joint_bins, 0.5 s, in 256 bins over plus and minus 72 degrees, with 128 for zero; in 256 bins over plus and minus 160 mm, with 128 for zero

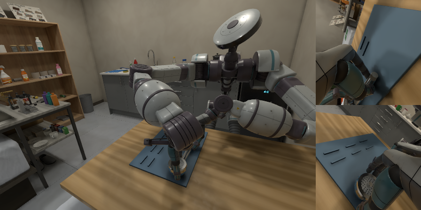R joints 133 32 -106 80 118 -110 -148, 739 -192 54, 0 2 -100, -96 -26 -1, 89, tips 21 3 153, 34 113 155, 9 113 155. L joints 97 26 -75 128 42 -65 -14, 577 -168 30, 58 -9 -81, 16 99 1, 6, tips 21 -39 153, 24 -75 155, 9 -56 78. Torso joints 291. Camera 1176 -66 485, -86 -37 -36, -37 93 -7

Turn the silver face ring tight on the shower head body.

128 128 128 128 129 128 129 170 128 133 128 128 125 127 128 124 128 128 128 128 128 128 128 128 0 128 128 128 128 128 128 128 128 128 128
